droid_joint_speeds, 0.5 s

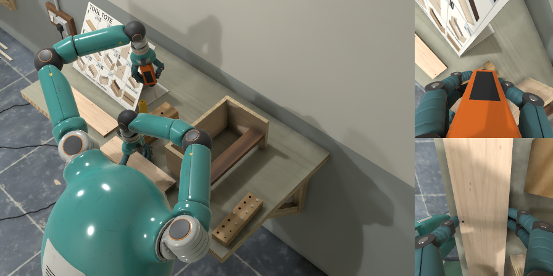R joints 125 -8 -87 71 -81 76 -77, 285 260 18, -1 0 -100, 100 1 -1, 82, tips 0 -51 146, 12 47 147, -12 48 146. L joints 136 96 -102 100 -74 87 -9, 499 387 224, 15 1 -99, 77 -63 11, 35, tips 0 26 145, 12 -26 146, -12 -26 146. Torso joints 417. Base. Camera -421 -826 1605, 46 46 -76, 68 -73 -3

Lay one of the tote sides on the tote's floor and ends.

[0.05, 0.03, 0.05, 0.02, 0.04, 0.05, 0.00, 0.49, 0.000, 0.036, -0.007, 0.000, -0.026, -0.003, 0.000, -0.027, -0.003, 0.00, 0.00, 0.00, 0.00, 0.00, 0.00, 0.00, 0.84, 0.000, 0.000, 0.000, 0.000, 0.000, 0.000, 0.000, 0.000, 0.000, 0.000, 0.000, 0.000, 0.000]
